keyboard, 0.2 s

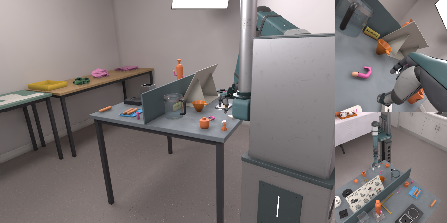R 307 457 1403, -7 96 26, -24 -27 93, 41, tips 15 8 124, 15 85 126, 7 44 74. Base. Camera 536, -2 31 95, 100 7 0

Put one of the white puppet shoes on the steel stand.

> x1 B -25 0 -0.3
